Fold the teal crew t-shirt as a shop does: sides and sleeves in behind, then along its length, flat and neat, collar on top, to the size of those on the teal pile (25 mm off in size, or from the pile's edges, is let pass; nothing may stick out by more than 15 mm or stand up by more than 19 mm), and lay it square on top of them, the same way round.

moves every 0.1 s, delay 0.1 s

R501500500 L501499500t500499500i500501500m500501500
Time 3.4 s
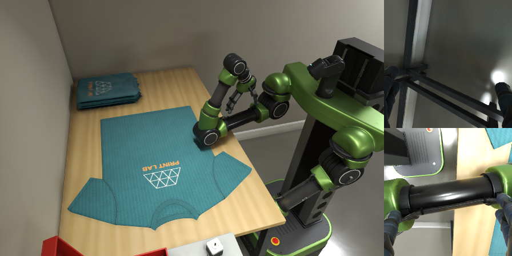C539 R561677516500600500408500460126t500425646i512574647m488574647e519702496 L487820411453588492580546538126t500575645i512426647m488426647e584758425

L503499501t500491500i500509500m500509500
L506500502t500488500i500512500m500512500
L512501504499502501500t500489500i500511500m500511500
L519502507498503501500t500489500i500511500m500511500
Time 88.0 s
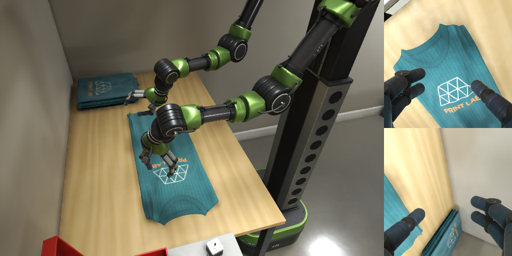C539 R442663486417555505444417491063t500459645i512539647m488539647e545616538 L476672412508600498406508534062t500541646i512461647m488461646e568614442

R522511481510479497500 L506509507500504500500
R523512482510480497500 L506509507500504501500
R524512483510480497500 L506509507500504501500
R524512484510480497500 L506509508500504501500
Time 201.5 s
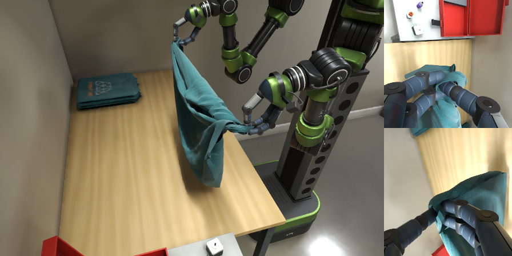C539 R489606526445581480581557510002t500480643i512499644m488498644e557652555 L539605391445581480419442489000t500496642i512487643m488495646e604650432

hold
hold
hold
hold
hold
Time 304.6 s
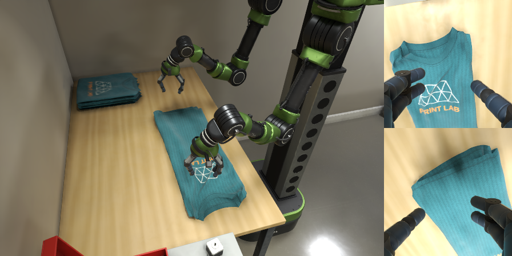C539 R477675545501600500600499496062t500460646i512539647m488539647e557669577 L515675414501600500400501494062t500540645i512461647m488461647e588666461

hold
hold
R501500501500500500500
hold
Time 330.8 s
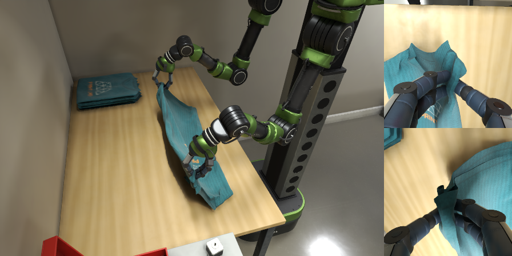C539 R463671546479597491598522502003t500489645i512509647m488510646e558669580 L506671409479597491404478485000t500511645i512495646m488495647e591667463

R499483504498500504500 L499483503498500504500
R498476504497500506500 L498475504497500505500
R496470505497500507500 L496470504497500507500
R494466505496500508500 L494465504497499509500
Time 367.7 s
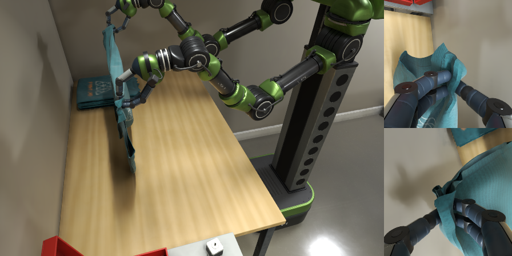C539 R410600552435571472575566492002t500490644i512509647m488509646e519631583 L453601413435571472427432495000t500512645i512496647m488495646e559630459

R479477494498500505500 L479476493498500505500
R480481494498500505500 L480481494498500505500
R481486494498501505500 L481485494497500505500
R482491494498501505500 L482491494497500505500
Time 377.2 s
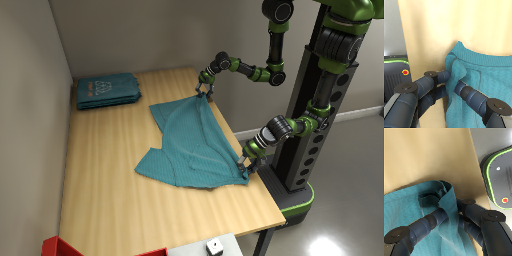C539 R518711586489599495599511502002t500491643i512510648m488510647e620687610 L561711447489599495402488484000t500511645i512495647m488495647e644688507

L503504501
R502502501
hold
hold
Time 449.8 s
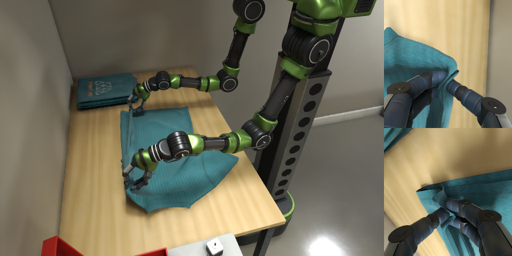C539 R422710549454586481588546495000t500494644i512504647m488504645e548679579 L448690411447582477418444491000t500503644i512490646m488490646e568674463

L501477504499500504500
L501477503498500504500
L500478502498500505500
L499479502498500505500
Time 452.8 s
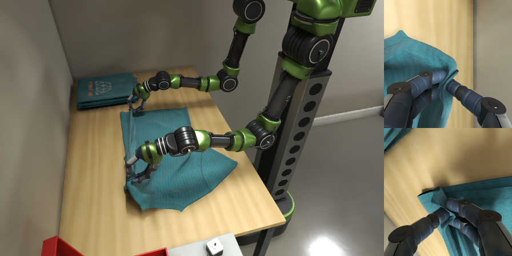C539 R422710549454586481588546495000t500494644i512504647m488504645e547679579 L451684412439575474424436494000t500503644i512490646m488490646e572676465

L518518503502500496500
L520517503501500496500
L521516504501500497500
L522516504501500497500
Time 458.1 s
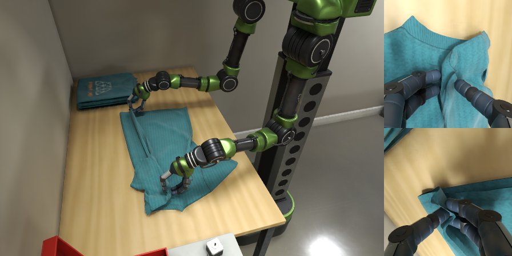C539 R422710549454586481588546495000t500494644i512505647m488504645e547679579 L482710420455587481413453488025t500521645i512479646m488479646e596681477

L503499502500500498500t500502500i500498500m500498500
L504499501501500498500
L504498501501500498500
L505498501501500498500
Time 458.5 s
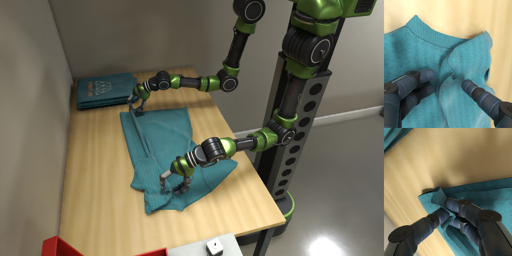C539 R422710549454586481588546495000t500494644i512505647m488504645e547679579 L483710420457589482411455488035t500527645i512474646m488474647e596681477

L506497502501500497500
L506497502501500497500
L506496502501500497500
L505495501501500498500
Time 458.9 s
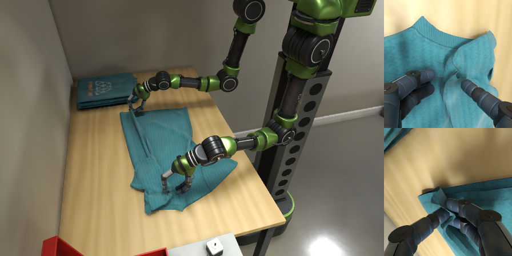C539 R422710549454586481588546495000t500494644i512505647m488504645e547679579 L485709421461590483410458487035t500527645i512474646m488474647e596681477

L503494501502500497500
L501492501502500496500
L499488502503500494500
L498483502503500493500
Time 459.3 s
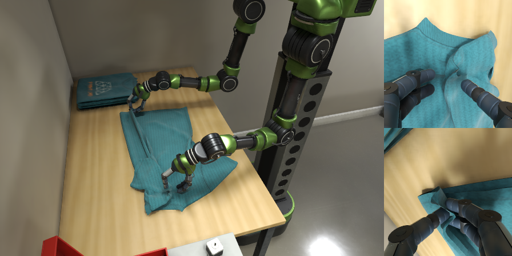C539 R422710549454586481588546495000t500494644i512505647m488504645e547679579 L485706421465592485408463487035t500527645i512474646m488474647e594681475

L497478503503499493500
L495476503503499493500
L494478504504499493500
L492483504504499493500
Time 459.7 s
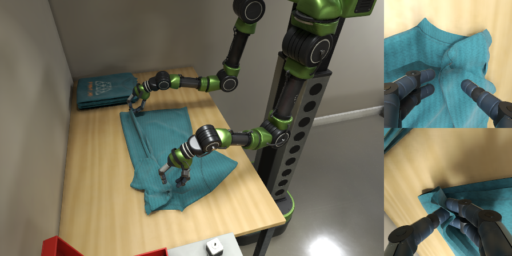C539 R422710549454586481588546495000t500494644i512505647m488504645e547679579 L484699423473596488405471484035t500527645i512474646m488474647e587680471

L490488505503499493500
L484492506503500493500
L479494506503500493500
L472496506503500493500
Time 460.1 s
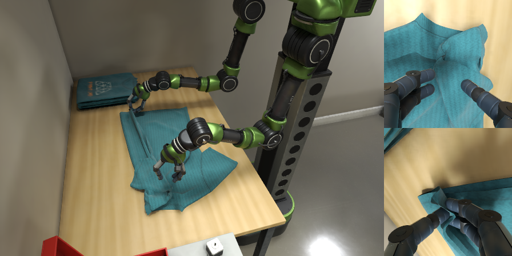C539 R422710549454586481588546495000t500494644i512505647m488504645e547679579 L480696424480598492404479483035t500527645i512474646m488474647e580679469

L467497506503499493500
L463497506503499493500
L462497505503499493500
L464497505503499493500
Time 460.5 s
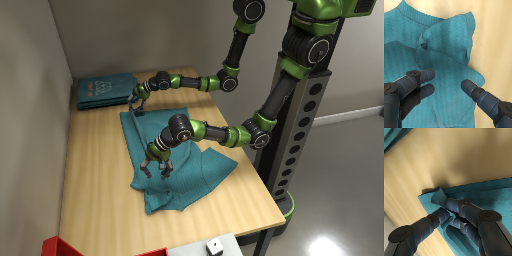C539 R422710549454586481588546495000t500494644i512505647m488504645e547679579 L468695426490599495402489481035t500527645i512474646m488474647e567674464

L467498504503499494500
R501499500 L471500504503500495500
L474501502502500496500
L477504502502500496500
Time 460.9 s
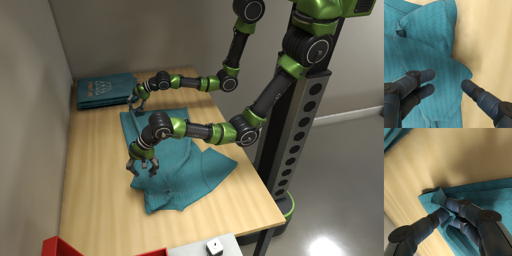C539 R422710549454586481588546495000t500494644i512505647m488504645e548679579 L456695428498600499402497480035t500527645i512474646m488474647e553668461

L478506502501500497500
L479509502502500497500
L480511501502500497500
L482513500502500497500
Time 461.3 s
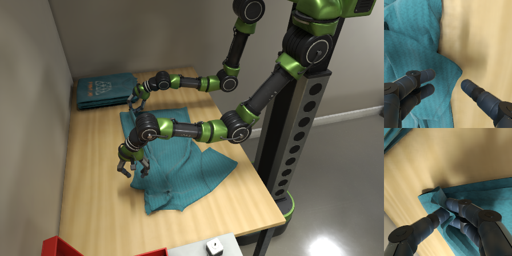C539 R422710549454586481588546495000t500494644i512505647m488504645e548679579 L447699428503600502402503480035t500527645i512474646m488474647e543660459

L485513500501500497500
L490509500
L496504500500500499500
hold
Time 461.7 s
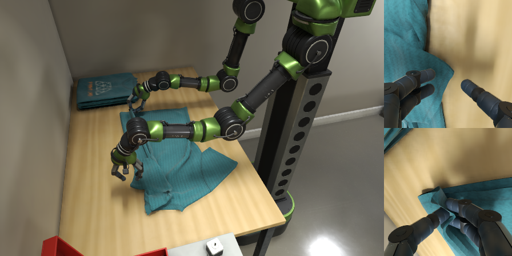C539 R422710549454586481588546495000t500494644i512505647m488504645e548679579 L443702428506600503402506480035t500527645i512474646m488474647e539657458

hold
hold
L500501501
L500503501500501500500
L499507502
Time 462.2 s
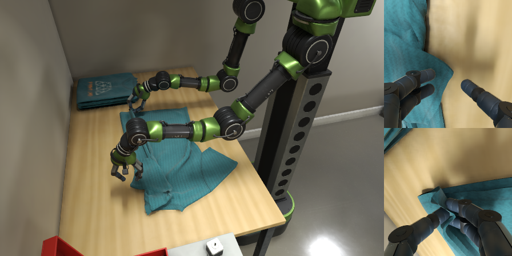C539 R422710549454586481588546495000t500494644i512505647m488504645e548679579 L442703428506600503402507481035t500527645i512474646m488474647e538656458

L499511503500502500500
L499515504
L498516505500502501500
L498516505500502501500
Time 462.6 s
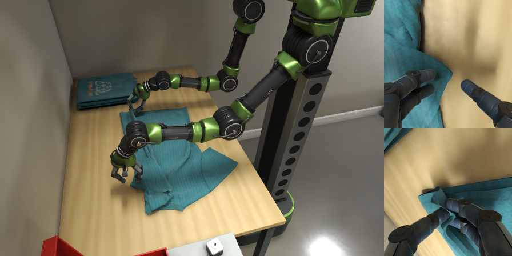C539 R422710549454586481588546495000t500494644i512505647m488504645e548679579 L442707429507600503402507482035t500527645i512474646m488474647e538656458

L498514504500503501500
L499511503
L500507502
hold
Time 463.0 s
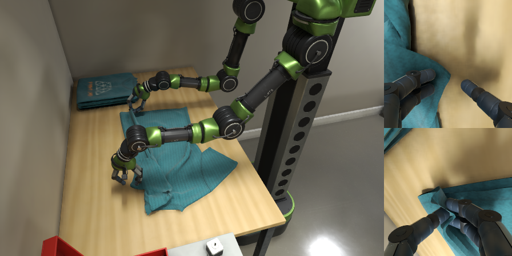C539 R422710549454586481588546495000t500494644i512505647m488504645e548679579 L441713430506600503401506485035t500527645i512474646m488474647e538656458

hold
hold
L501500500
L501501500
L501502500
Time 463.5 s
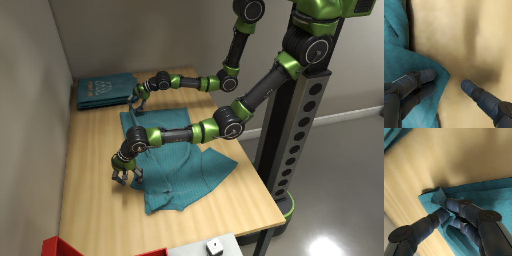C539 R422710549454586481588546495000t500494644i512505647m488504645e548679579 L441713430506600502401506485035t500527645i512474646m488474647e538656458

L501502500
L501503500
L502503501
L502504501
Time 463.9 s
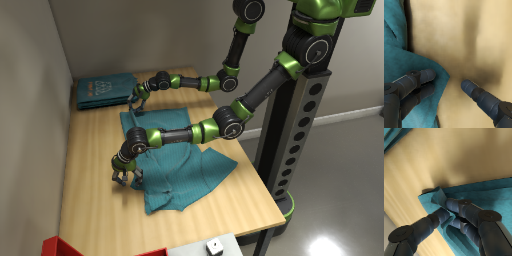C539 R422710549454586481588546495000t500494644i512505647m488504645e548679579 L441714430506600503401506485035t500527645i512474646m488474647e538656458

L502504501
L501504500
L502504500
hold
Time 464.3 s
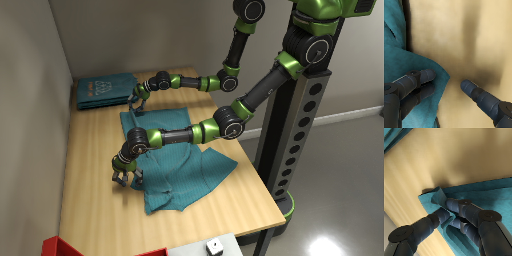C539 R422710549454586481588546495000t500494644i512505647m488504645e548679579 L441715430505600502401505485034t500526645i512474646m488474647e538656458

Lt500501501
hold
hold
Lt500502501
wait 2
Lt500496501i500505500m500505500
Lt500496500
Lt500495500m500505500
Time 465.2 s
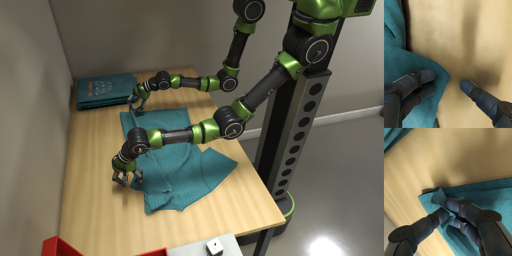C539 R422710549454586481588546495000t500494644i512505647m488504645e547679579 L440715430505600502401505485031t500525646i512476646m488476647e538656458

L503504501t500494500i500505500m500505500
Lm500505500
Lt500495500i500505500m500505500
Lt500495500i500505500m500505500
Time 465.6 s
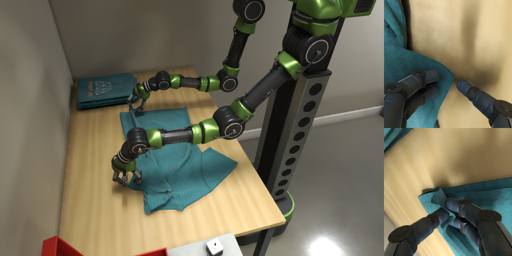C539 R422710549454586481588546495000t500494644i512505647m488504645e547679579 L440715430505600502401505485021t500520646i512481646m488482647e538656458

Lt500495500i500505500m500505500
Lt500495500i500505500m500505500
Lt500495500i500505500m500505500
Lt500495500i500505500m500505500
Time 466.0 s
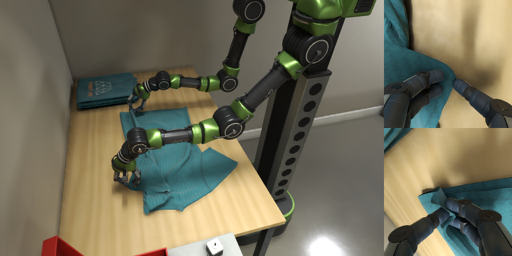C539 R422710549454586481588546495000t500494644i512505647m488504645e547679579 L440715430505600502401505485011t500515646i512487647m488487647e538656458

L503503500t500495500i500505500m500505500
Lt500495500i500505500m500505500
Lt500495500i500505500m500505500
Lt500495500i500505500m500505500
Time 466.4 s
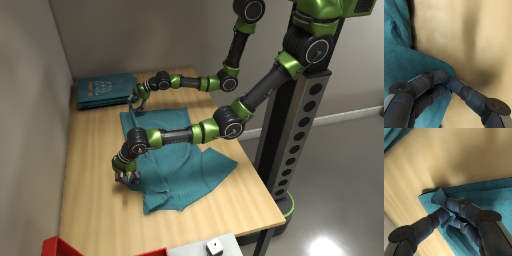C539 R422710549454586481588546495000t500494644i512505647m488504645e547679579 L441715430505600502401506485000t500510646i512492646m488493647e538656458

Lt500495500i500505500m500506500
Lt500494500i500505500m500506500
Lt500493499i500506500m500502499
Lt500491495i500506497m500508496
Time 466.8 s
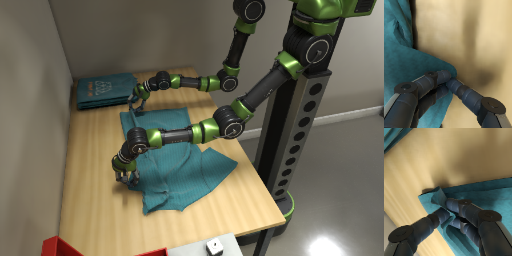C539 R422710549454586480588546495000t500494644i512505647m488504645e547679579 L441714430505600502401506485000t500507647i512496648m488494648e537656458

L502504501t500478487i500517491m500520490
L502503501t500468478i500525485m500529484
Lt500467477i500525485m500530483
Lt500470478
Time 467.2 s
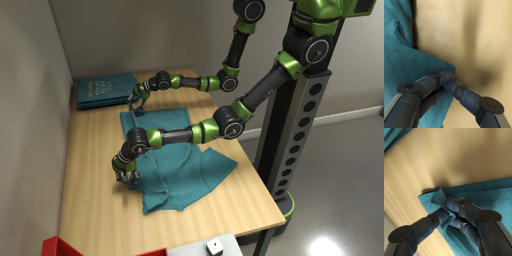C539 R422710549454586481588546495000t500494644i512505647m488504645e547679579 L441715430506600502401506485000t500501644i512500645m488497647e538656458

Lt500475481i500520487
L501501500t500481485i500515490m500519488
Lt500483488
L502502500
L502503500
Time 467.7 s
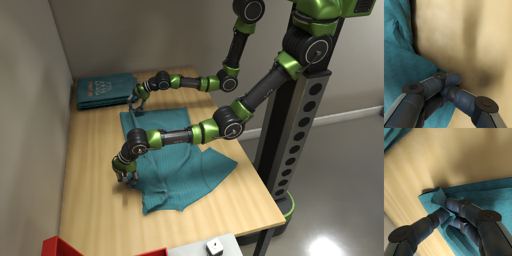C539 R422710549454586481588546495000t500494644i512505647m488504645e548679579 L441716431506600502401506485000t500491638i512508641m488508641e538656458

L501504500t500483487m500515491
L501504500
hold
hold
